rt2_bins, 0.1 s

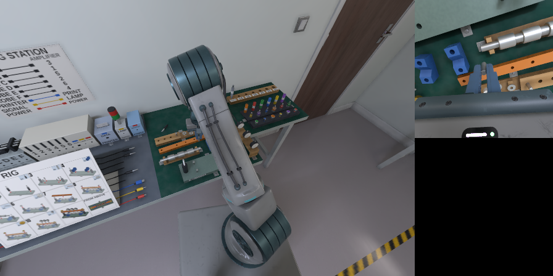R 539 103 101, 0 1 -100, -4 100 1, 9. Base. Head -9 52. Camera -2 139 771, 61 -9 -78, -15 -99 0

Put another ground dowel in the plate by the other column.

0 117 108 127 128 129 155 255 128 128 128 128 128
